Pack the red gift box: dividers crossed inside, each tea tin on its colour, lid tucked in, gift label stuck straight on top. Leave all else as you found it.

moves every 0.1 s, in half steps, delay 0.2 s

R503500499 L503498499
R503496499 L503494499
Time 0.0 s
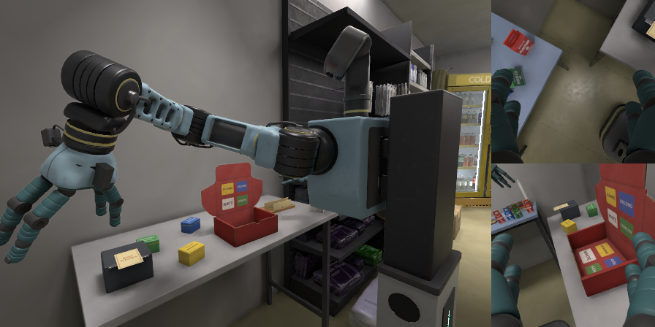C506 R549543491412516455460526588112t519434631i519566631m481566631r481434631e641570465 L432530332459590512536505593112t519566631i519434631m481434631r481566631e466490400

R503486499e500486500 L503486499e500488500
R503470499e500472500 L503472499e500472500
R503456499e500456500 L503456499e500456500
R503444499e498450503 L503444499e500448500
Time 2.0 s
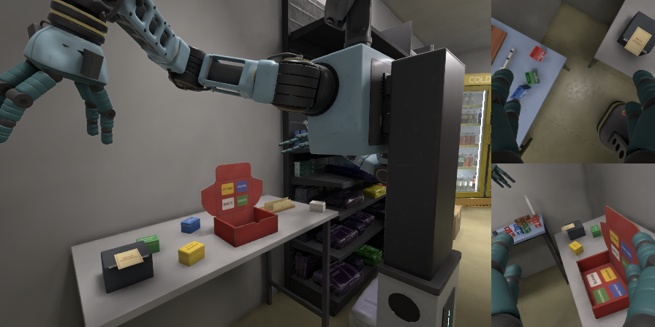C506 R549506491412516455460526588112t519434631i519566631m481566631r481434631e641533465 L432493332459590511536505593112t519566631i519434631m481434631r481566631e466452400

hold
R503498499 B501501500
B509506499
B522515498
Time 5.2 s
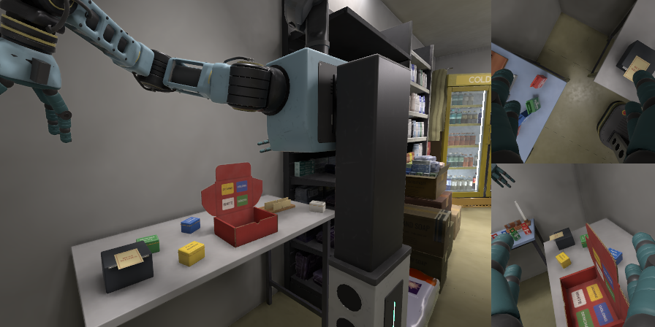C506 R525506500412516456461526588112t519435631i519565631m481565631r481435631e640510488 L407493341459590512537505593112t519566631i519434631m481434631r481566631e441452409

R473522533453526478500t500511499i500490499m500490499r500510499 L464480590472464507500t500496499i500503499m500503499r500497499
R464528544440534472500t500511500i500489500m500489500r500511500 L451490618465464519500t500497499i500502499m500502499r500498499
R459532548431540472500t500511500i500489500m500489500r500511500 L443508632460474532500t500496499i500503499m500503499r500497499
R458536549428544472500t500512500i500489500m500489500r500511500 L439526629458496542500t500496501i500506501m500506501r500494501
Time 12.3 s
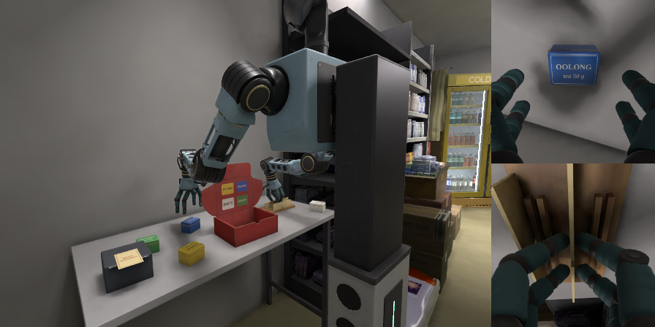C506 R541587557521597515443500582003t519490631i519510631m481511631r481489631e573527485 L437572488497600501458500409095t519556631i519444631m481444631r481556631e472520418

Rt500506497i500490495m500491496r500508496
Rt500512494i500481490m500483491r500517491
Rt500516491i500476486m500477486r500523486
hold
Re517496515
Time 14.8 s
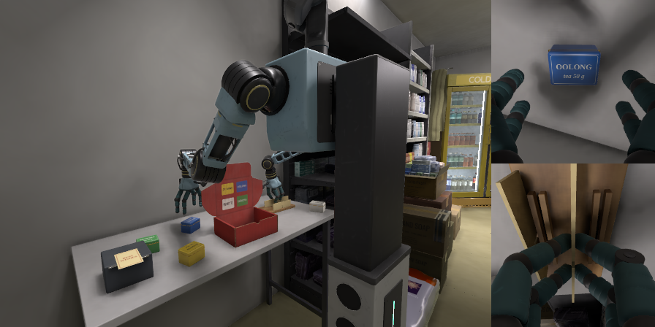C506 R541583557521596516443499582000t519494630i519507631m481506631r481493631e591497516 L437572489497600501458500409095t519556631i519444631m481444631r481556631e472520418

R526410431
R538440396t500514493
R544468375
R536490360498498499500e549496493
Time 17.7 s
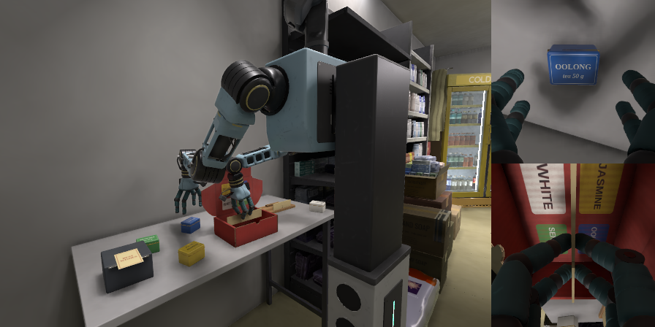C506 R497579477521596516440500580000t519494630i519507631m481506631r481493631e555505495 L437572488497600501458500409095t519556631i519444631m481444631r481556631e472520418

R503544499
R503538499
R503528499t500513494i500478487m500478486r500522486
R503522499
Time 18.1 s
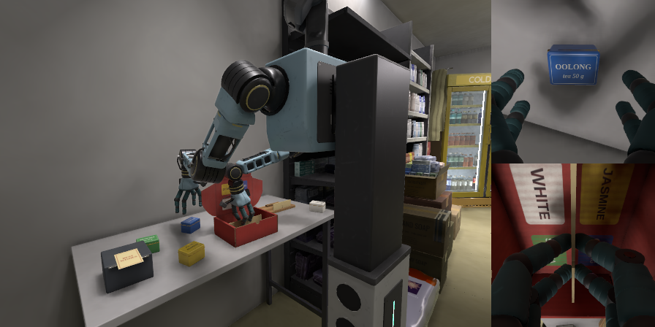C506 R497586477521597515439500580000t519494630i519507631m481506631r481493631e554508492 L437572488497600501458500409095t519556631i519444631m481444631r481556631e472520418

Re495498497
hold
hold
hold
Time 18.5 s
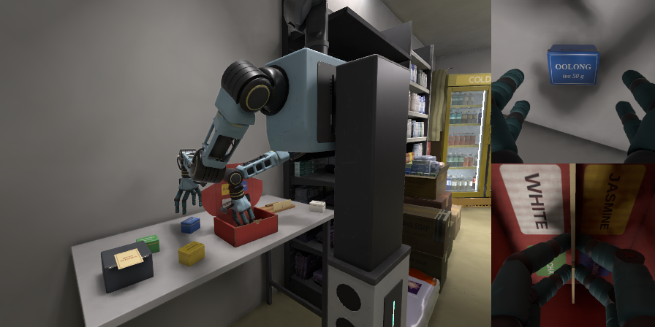C506 R497590477520597515439500579000t519493631i519507631m481506630r481493630e554509491 L437572488497600501458500409095t519556631i519444631m481444631r481556631e472520418

Rt500510495i500483491m500483490r500517491
Rt500503498i500494497m500494497r500506497
Rt500499500i500501500m500501500r500499500
Rt500497500i500503500m500503500r500497500
Rt500495500i500505500m500505500r500495500
Rt500487500i500513500m500512500r500487500
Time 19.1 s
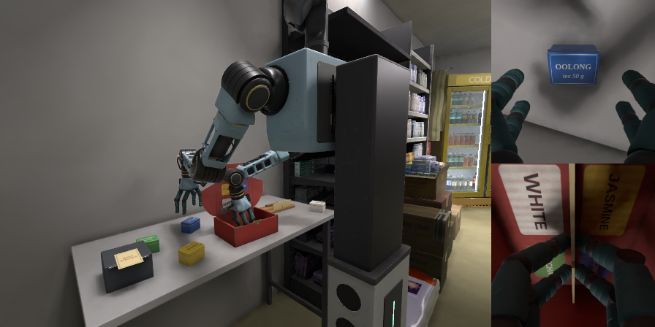C506 R497590477520597516439500579000t519492631i519508631m481508631r481492631e554508492 L437572488497600501458500409095t519556631i519444631m481444631r481556631e472520418

Rt500490500i500511500r500490500
Ri500507500m500507500
hold
hold
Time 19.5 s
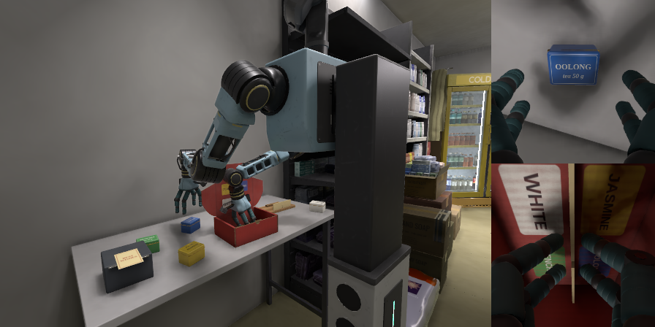C506 R497590478520597516439500579020t519481631i519518631m481517631r481482631e554508492 L437572488497600501458500409095t519556631i519444631m481444631r481556631e472520418

R503496499
R503484499
R503466499
R503442499
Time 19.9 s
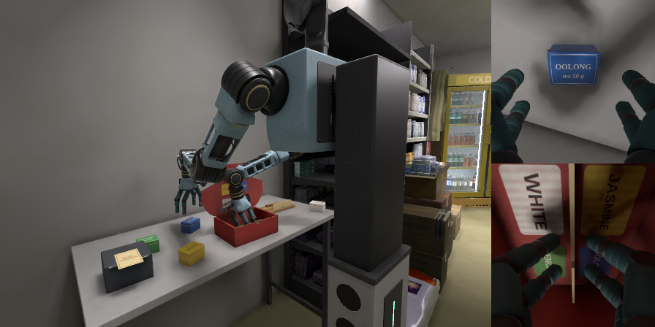C506 R497590477520597516439500579024t519480631i519520631m481520631r481480631e554508492 L437572488497600501458500409095t519556631i519444631m481444631r481556631e472520418

R504424500
R519404511501500503500
R541396525502500508500
R576418549503498518500e596464589
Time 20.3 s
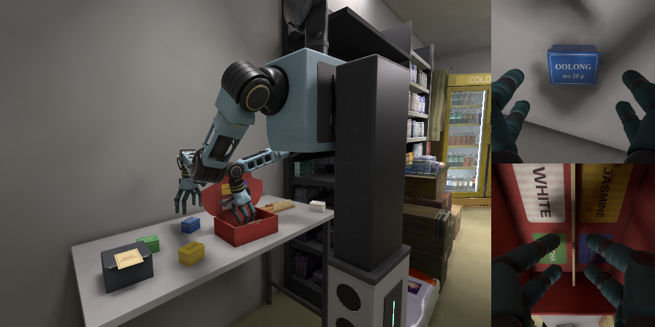C506 R498579478520597516439500579024t519480631i519520631m481520631r481480631e556504498 L437572488497600501458500409095t519556631i519444631m481444631r481556631e472520418

R609454567503496525500e638468592
R631480580502496527500e671470581
R638490585502496527500e689468559
R633494589501496524500e692462535
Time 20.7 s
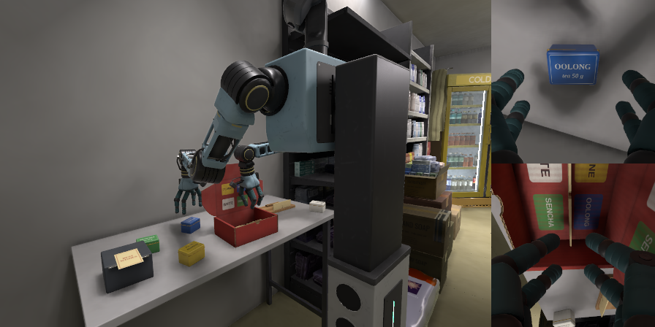C506 R508567485510598517438492578024t519480631i519520631m481520631r481480631e570500510 L437572488497600502458500409095t519556631i519444631m481444631r481556631e472520418

R625498595502496520500e679452514
R607504608
R591510619501500498500
R569518632499504486500
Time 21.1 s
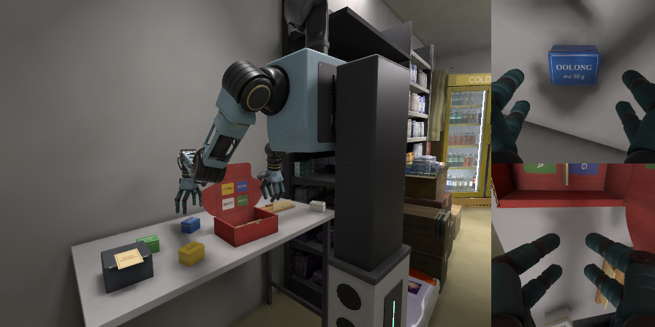C506 R533566503492598518439481576024t519480631i519520631m481520631r481480631e610491518 L437572488497600501458500409095t519556631i519444631m481444631r481556631e472520418

R551522639499506476500
R531526641498506468500
R518526635497506463500
R509522608498506468500
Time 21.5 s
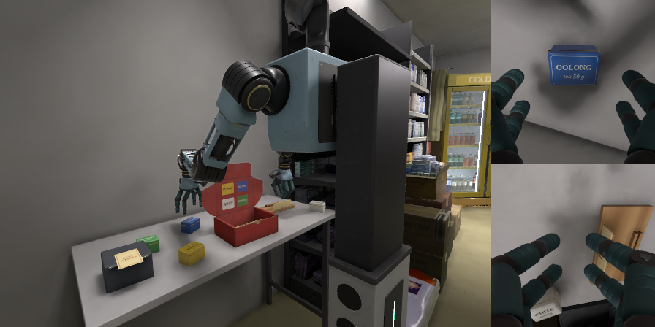C506 R545569524498598518439485577024t519480631i519520631m481520631r481480631e617487517 L437572488497600501458500409095t519556631i519444631m481444631r481556631e471520418

R504514578499506476500
R501506540
hold
hold
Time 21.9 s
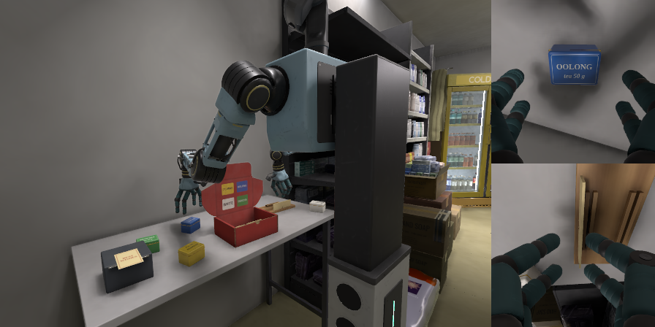C506 R548573545517597515440499580024t519480631i519520631m481520631r481480631e607489519 L437572489497600501458500409095t519556631i519444631m481444631r481556631e472520418

R499498497
hold
hold
hold
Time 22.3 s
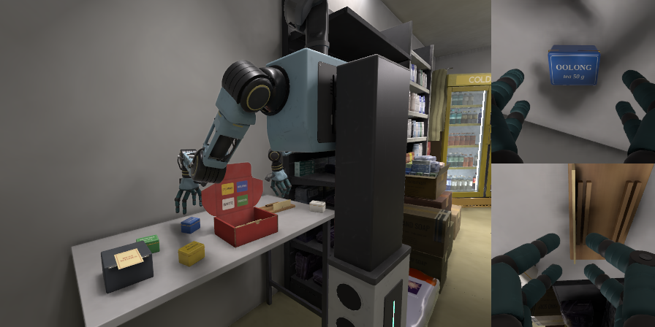C506 R548573547520597515440500580024t519480631i519520631m481520631r481480631e605490519 L437572488497600501458500409095t519556631i519444631m481444631r481556631e472520418

hold
R499500497
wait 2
R499498497
hold
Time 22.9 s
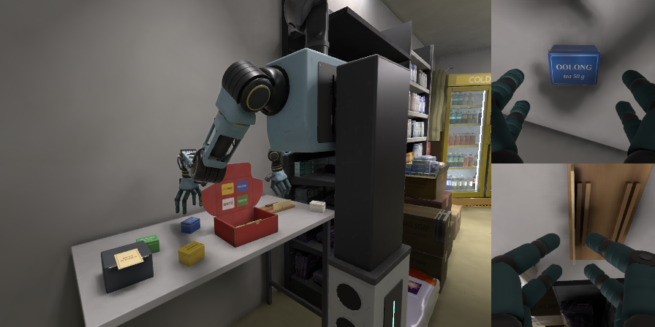C506 R547574547520597515440500580024t519480631i519520631m481520631r481480631e604490519 L437572489497600501458500409095t519556631i519444631m481444631r481556631e472520418

hold
R499512497501498498500t500501500i500497499m500498500r500502500
R499528497t500506498i500489497m500490497r500510497e478506501
R499548497t500502499i500496499m500497499r500503499e473516498
R500558500501500498500t500507498i500489497m500489497r500511497
R501556498t500499501i500500501m500500501r500500501
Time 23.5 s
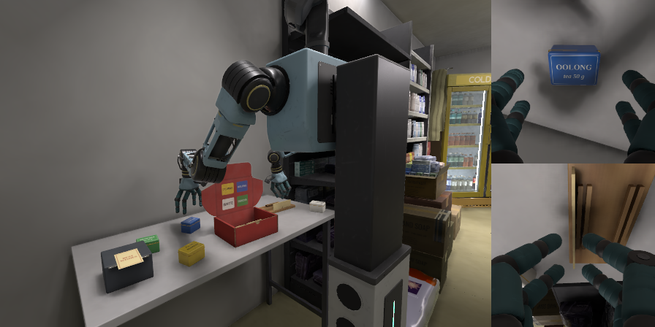C506 R547577547521597516440500580015t519483630i519515630m481515630r481485630e603490519 L437572489497600501458500409095t519556631i519444631m481444631r481556631e472520418

R501544498t500505499i500492497m500491497r500508497
R501524498t500499501i500501501m500501501r500499501
Rt500499501i500506502m500505502r500495502
hold
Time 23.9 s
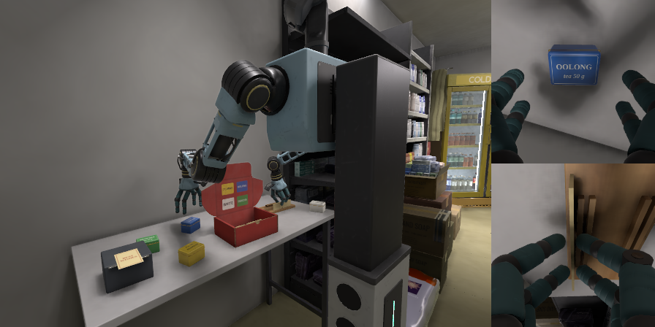C506 R547586547522596516440500580007t519486629i519509629m481509628r481490628e599494518 L437572489497600501458500409095t519556631i519444631m481444631r481556631e472520418

hold
hold
hold
hold
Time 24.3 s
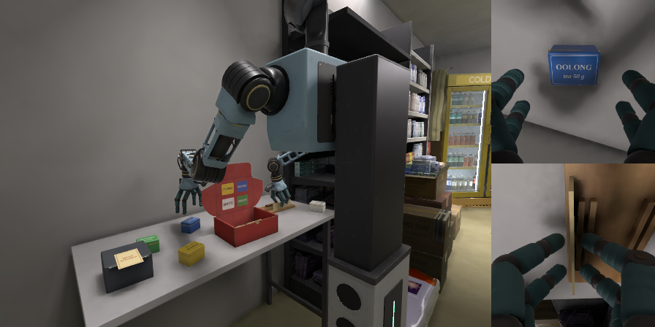C506 R547587547521596516440500580015t519484631i519516631m481515631r481485631e599495517 L437572488497600501458500409095t519556631i519444631m481444631r481556631e472520418

Rt500504500i500495500m500495500r500504500
hold
Rt500504500i500495500m500495500r500504500
Rt500504500i500495500m500495500r500504500
Rt500504500i500495500m500495500r500504500
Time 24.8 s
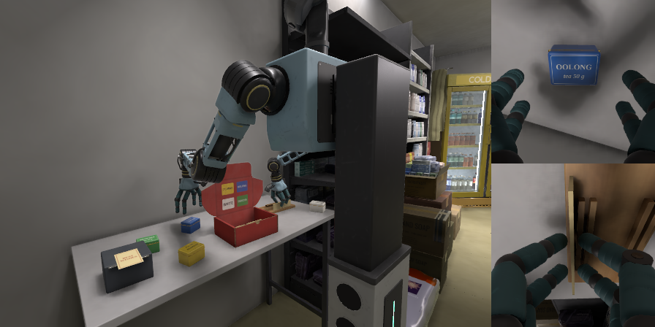C506 R547587547521596516440500580008t519488631i519512631m481512631r481487631e599495517 L437572489497600501458500409095t519556631i519444631m481444631r481556631e472520418

Rt500504500i500495500m500495500r500504500
Rt500504500i500495500m500496500r500504500
Rt500502499i500496498m500496498r500503498
Rt500507496i500487493m500487493r500512494
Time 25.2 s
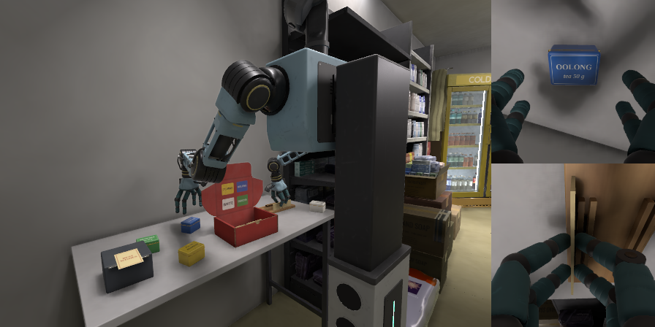C506 R547587547521596516440500580001t519491631i519508631m481507631r481490631e599495517 L437572489497600501458500409095t519556631i519444631m481444631r481556631e472520418

Rt500513493i500479488m500479488r500520489
R499492497t500514493i500478487m500478487r500522488
R499476497r500522488
R499450497
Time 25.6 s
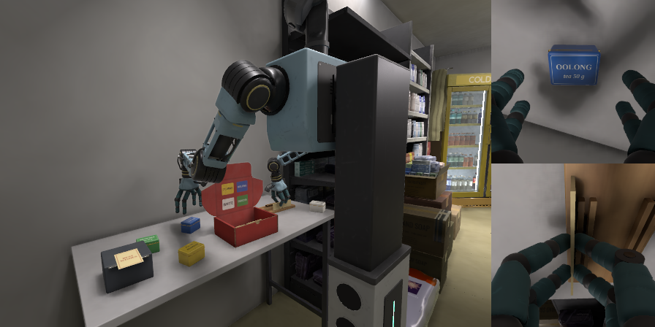C506 R547587547521596516440500580000t519493630i519506631m481506630r481492630e599495517 L437572489497600501458500409095t519556631i519444631m481444631r481556631e472520418

R499420497
R496402479500492500500
R486404447500474500500
R474426412498456499500e519466507
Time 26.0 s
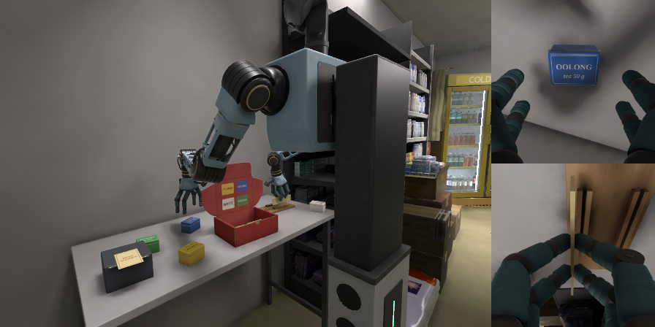C506 R547577547521596516440500580000t519493630i519506630m481506630r481492630e601492518 L437572489497600501458500409095t519556631i519444631m481444631r481556631e472520418

R466456383498440499500
R460482370499434497500
R458494366498430499500
R455498367498430499500
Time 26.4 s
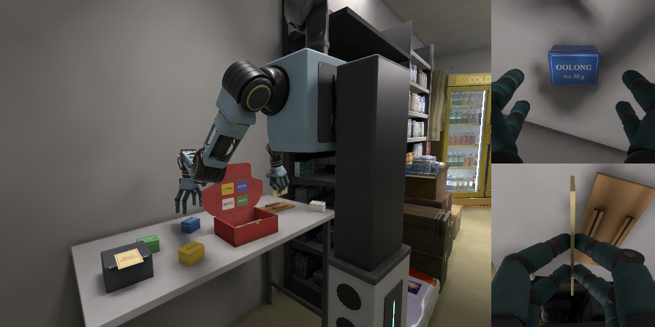C506 R542565532516596521420499560000t519493630i519506630m481506630r481492630e606486520 L437572488497600501458500409095t519556631i519444631m481444631r481556631e472520418

R447498372498430499500
R441500377500430500500e431516498
R429500386500430500500e416512495
R419500394497430501500e409508491
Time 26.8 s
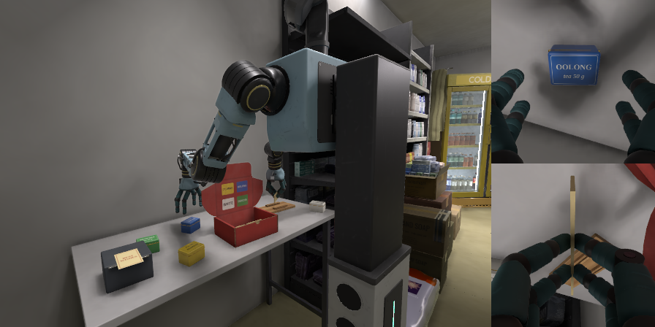C506 R534565509506596526402500522000t519493630i519506630m481506630r481492630e600488520 L437572489497600501458500409095t519556631i519444631m481444631r481556631e471520418

R409500404497430501500
R399500412497430501500
R392500420499430502500
R394512428499434502500
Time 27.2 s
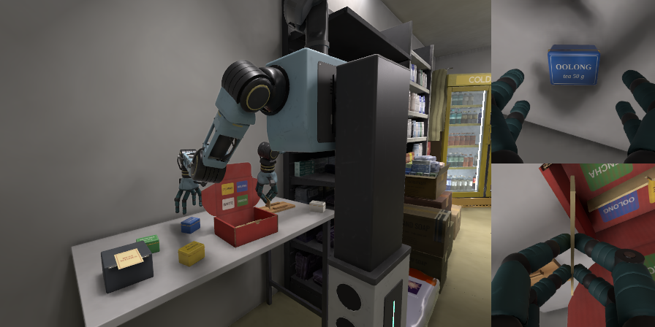C506 R519565491495596526402501479000t519493630i519506630m481506630r481492630e584490518 L437572488497600501458500409095t519556631i519444631m481444631r481556631e472520418

R410534440499446502500
R436554459499460502500
R467562477
R488550493e486518484
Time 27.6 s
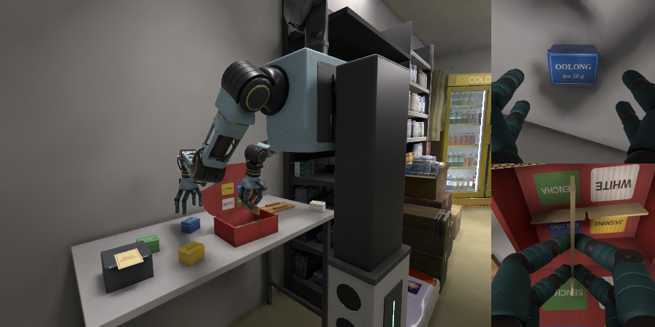C506 R501569479486597522417501444000t519493630i519506630m481506630r481492630e568492512 L437572488497600501458500409095t519556631i519444631m481444631r481556631e472520418

R501530498
hold
hold
hold
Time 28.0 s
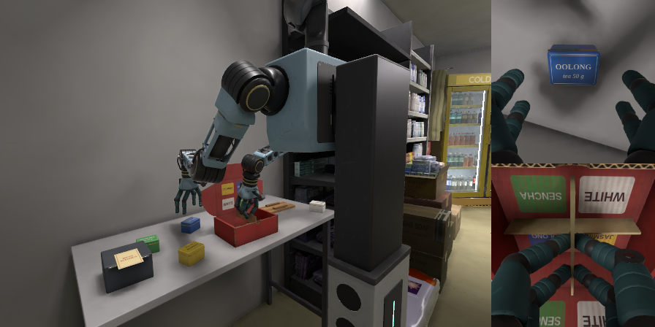C506 R498577477484597521421500439000t519493630i519506630m481506630r481492630e563496508 L437572488497600501458500409095t519556631i519444631m481444631r481556631e472520418

hold
hold
hold
R504500500
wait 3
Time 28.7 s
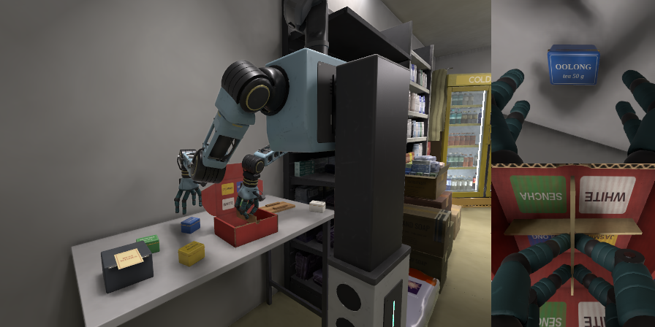C506 R498577477484597521421500439000t519493630i519506630m481506630r481492630e564496508 L437572488497600501458500409095t519556631i519444631m481444631r481556631e472520418

R500510500500498500500 L504512498500498500500t500495500i500505500m500505500r500495500
R499522502 L504530498
R499528502 L504550498t500495500i500505500m500505500r500495500
R500528500500498500500 L502562497
R501526498 L502558497t500492501i500512501m500512501r500488501
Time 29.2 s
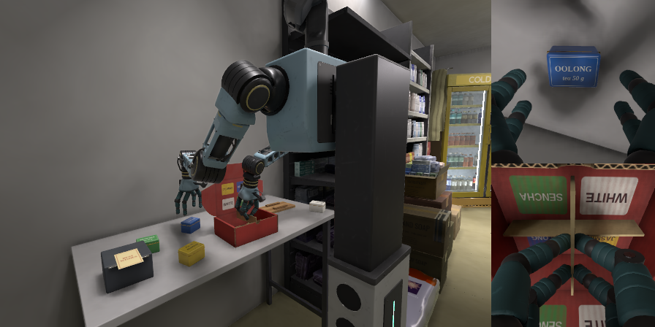C506 R498579477484597521421500439000t519493630i519506630m481506630r481492630e564497508 L437574488497600501459500409088t519552631i519447631m481447631r481553631e472520418

R501524498 L502546497500498500500t500496501i500506501m500506501r500494501
R501524498 L501526498t500501500i500499500m500499500r500501500
R501526498 Li500496499m500496499r500504499
R503528499 Lr500504499
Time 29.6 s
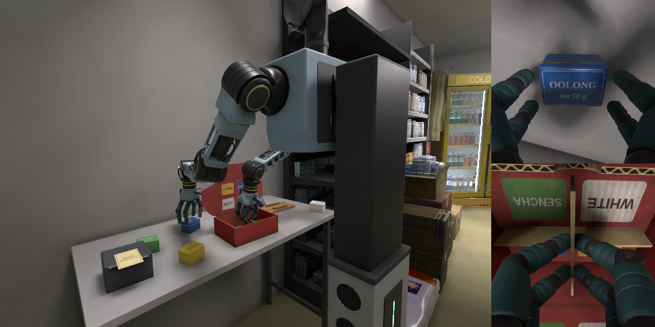C506 R497584477484597520422500438000t519493630i519506630m481506630r481492630e563500506 L437585488497600501459500409074t519546632i519456632m481456632r481544632e473520419

R503530499 L504498498
R503532499 Li500499500m500499500
R503530499
R503520499
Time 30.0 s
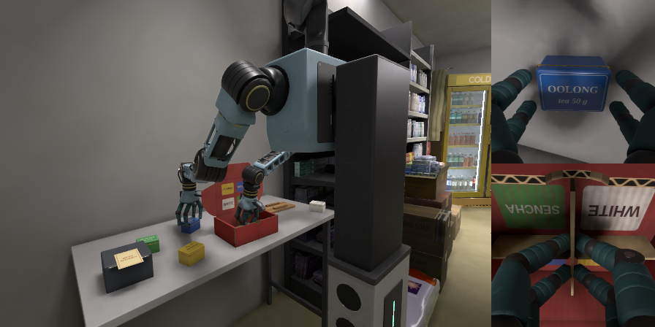C506 R497589477484597520422500438000t519493630i519506630m481506630r481492630e563502505 L437586488497600501460500409081t519549631i519452631m481452631r481549631e473520419

hold
R502510501 L499500502
R502500501
R503500499
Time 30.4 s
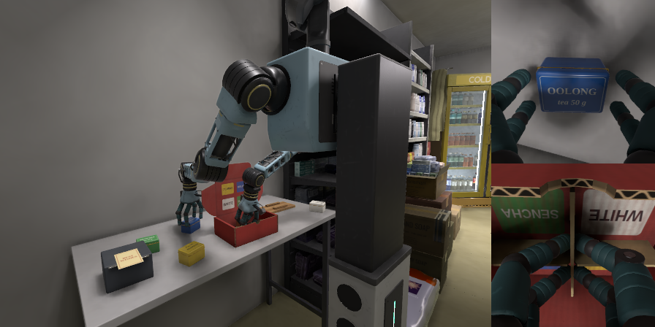C506 R497590477483596521422500438000t518493630i519506630m481505630r481492630e563503504 L438586488497600501460500409082t519549631i519451631m481451631r481549631e473519420

R503500499
hold
hold
hold
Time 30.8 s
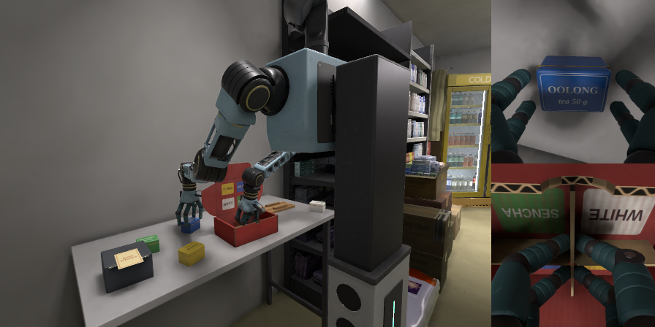C506 R497590477484597521422500438000t519493630i519506630m481505630r481492630e563503504 L437586488497600501460500409082t519549631i519451631m481451631r481549631e473520419

Rt500510495i500483491m500484491r500516492 Lt500495500i500505500m500505500r500495500
Rt500503499i500494498m500494498r500506498
Rt500499500i500501500m500501500r500499500 Li500505500m500505500r500495500
Rt500497500i500503500m500503500r500497500 Lt500495500i500505500m500505500r500495500
Rt500495500i500505500m500505500r500495500 Lt500495500i500505500m500505500r500495500
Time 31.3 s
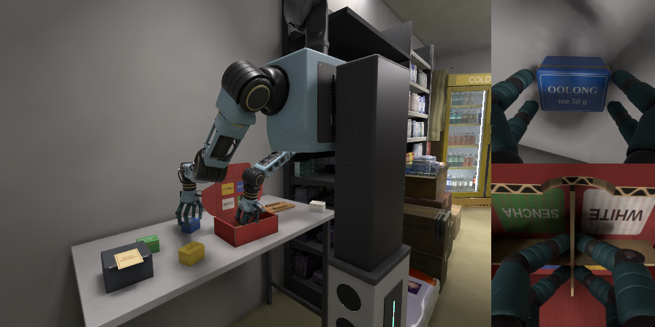C506 R498590477484596521422500438000t519492630i519507631m481506631r481492630e563503504 L437586488497600501460500409074t519545631i519455631m481455631r481545631e473520419

Rt500482500i500519500m500520500r500482500 Lt500495500i500505500m500505500r500495500
Rt500472501i500530500m500531500r500471501 Lt500497500i500505500m500505500r500495500
R501498498t500465501i500537500m500537500r500464500 Lt500491499i500515499m500515499r500485499
Rt500470500i500533500m500532500r500468500 Lt500484498i500525497m500525497r500476497
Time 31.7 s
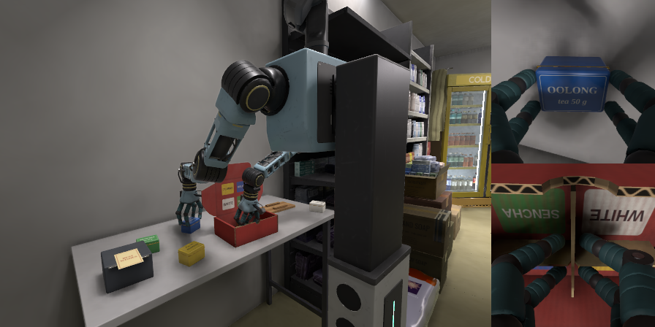C506 R498590478484597521422500438022t519480631i519518631m481518631r481481631e563503504 L437586488497600501460500409069t519542631i519457631m481457631r481542631e473520419

Lt500482498i500528496m500528496r500473496
Ri500511499 Lt500483498
hold
R503496499t500499500 L501494498
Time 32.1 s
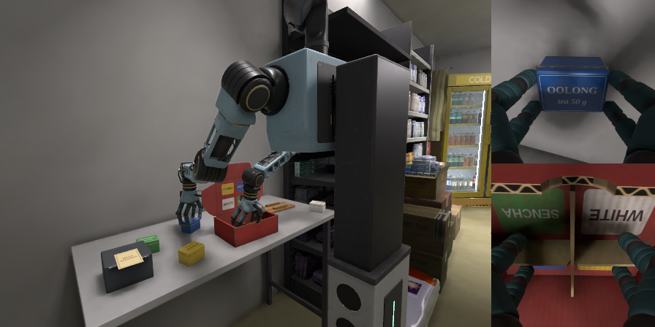C506 R497590477484597520422500438093t519445631i519554632m481554632r481446631e563503504 L437586488497600501460500409066t519541631i519458631m481458631r481540631e473520419

R501482498 L501476498
R501466498 L501452498
R503444499m500501500e500472516 L504416498
R504428500e504460524 L504388490500502500500e497502493
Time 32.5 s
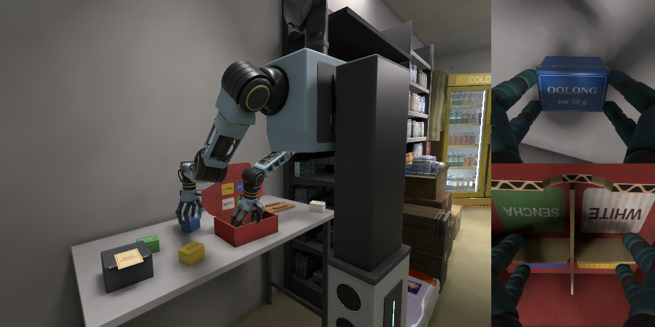C506 R497589477484597520422500438095t519444631i519556631m481555631r481444631e563502505 L437584488497600501460500409066t519541631i519458631m481458631r481540631e473520419

R516404508501504503500e519450535 L506388456500506500500
R535394519497512505500e543448545 L505410416500510500500
R571416541495524511500e588456556 L506446379500514500500
R602450560492534516500 L508474360498516499500
